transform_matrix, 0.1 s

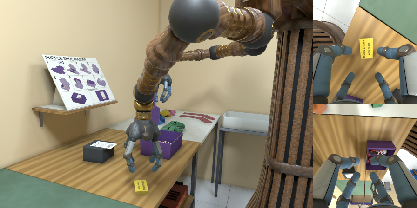R 625 -194 271, -1 37 -93, -73 63 26, 46, tips 0 -33 179, 33 0 179, 0 32 179, -32 0 179. L 450 402 96, 0 0 -100, 26 96 -1, 96, tips 0 58 179, 58 0 179, 0 -58 179, -58 0 179. Base. Camera 80 1184 471, 37 -91 -16, -92 -38 3
right matrix: -0.681 -0.732 -0.015 0.625 -0.683 0.628 0.373 -0.194 -0.264 0.264 -0.928 0.271; gripper: 0.046; thumb: 0.000 -0.033 0.179; index: 0.033 0.000 0.179; middle: 0.000 0.032 0.179; ring: -0.032 0.000 0.179
left matrix: -0.965 0.262 -0.002 0.450 0.262 0.965 -0.005 0.402 0.001 -0.005 -1.000 0.096; gripper: 0.096; thumb: 0.000 0.058 0.179; index: 0.058 0.000 0.179; middle: 0.000 -0.058 0.179; ring: -0.058 0.000 0.179
base: 0.000 0.000 0.000

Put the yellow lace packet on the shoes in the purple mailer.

right matrix: -0.681 -0.732 -0.015 0.624 -0.683 0.628 0.373 -0.193 -0.264 0.264 -0.928 0.271; gripper: 0.045; middle: 0.000 0.033 0.179; ring: -0.033 0.000 0.179
left matrix: -0.972 0.233 0.005 0.447 0.233 0.972 0.002 0.419 -0.004 0.003 -1.000 0.089; gripper: 0.089; thumb: 0.000 0.054 0.179; index: 0.054 0.000 0.179; middle: 0.000 -0.053 0.179; ring: -0.053 0.000 0.179
